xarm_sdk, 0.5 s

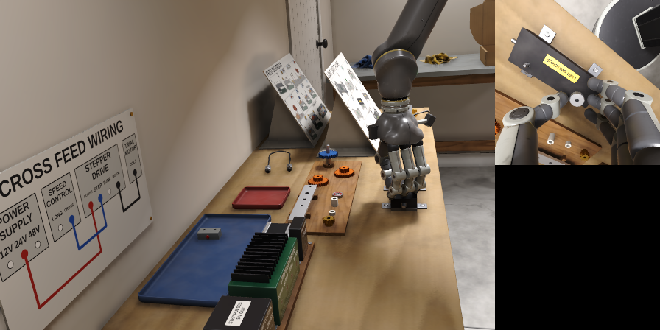R 464 -70 56, 0 0 -100, -83 55 0, 33, tips 0 -29 176, 30 25 177, 0 27 178, -30 24 177. Base. Camera -36 990 520, 64 -70 -32, -76 -64 -11
arm.set_servo_cartesian([464.1, -69.9, 55.7, 179.9, -0.1, -123.4])
arm.set_gripper_position(184)
arm.move_thumb(0.0, -28.8, 175.5)
arm.move_index(30.3, 24.7, 177.4)
arm.move_middle(0.0, 27.4, 178.0)
arm.move_ring(-30.3, 24.3, 177.5)
base.move(0.0, 0.0, 0.0)

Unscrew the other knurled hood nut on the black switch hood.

arm.set_servo_cartesian([466.0, -69.4, 56.6, 179.9, 0.0, -184.3])
arm.set_gripper_position(182)
arm.move_thumb(0.0, -29.2, 175.8)
arm.move_index(30.3, 25.6, 177.5)
arm.move_middle(0.0, 26.6, 178.1)
arm.move_ring(-30.3, 26.0, 177.9)
base.move(0.1, 0.0, 0.0)
